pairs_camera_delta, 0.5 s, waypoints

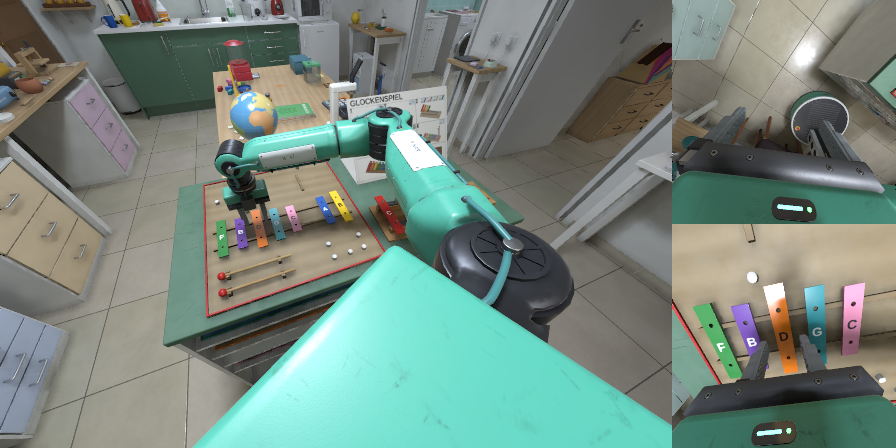R -245 -17 709, 0 66 75, 93 -27 24, 46. L -589 271 103, 0 67 75, 69 -54 48, 110. Base. Head -46 48. Camera 577, 0 -67 -75

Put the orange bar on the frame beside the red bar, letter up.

R: position x=+0 y=+27 z=+28 rotation rx=+0.0 ry=-0.3 rz=-0.4 | L: position x=+0 y=+0 z=+0 rotation rx=+0.0 ry=-0.1 rz=+0.0 | base forward=+0 left=+0 turn_left=+0.0
